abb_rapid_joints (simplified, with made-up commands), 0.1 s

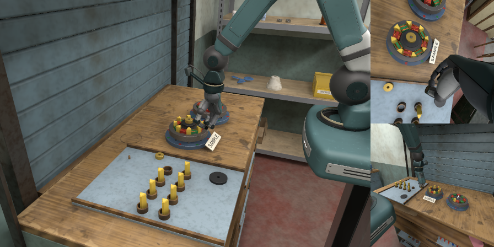R joints 1 20 127 33 121, 468 16 113, 32 51 -80, -42 -68 -60, 0, tips 18 37 104, 19 54 105, 6 43 73. Torso joints 656. Base. Camera 270 846 571, 25 -85 -46, -95 -30 3
MoveAbsJ [0.7,20.2,126.8,32.9,121.3], v10, fine, tool0;
g_MoveTo 0.0;
Set_thumb [17.9,36.8,104.0];
Set_index [19.4,53.7,104.7];
Set_middle [6.4,43.5,72.6];
Set_torso [655.6];
Set_base [0.0,0.0,0.0];

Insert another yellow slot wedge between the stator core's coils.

MoveAbsJ [-7.9,21.7,124.3,33.9,112.6], v400, fine, tool0;
g_MoveTo 2.6;
Set_thumb [17.6,33.9,105.9];
Set_index [17.9,59.9,107.7];
Set_middle [6.3,43.5,73.8];
Set_base [0.1,0.0,0.0];
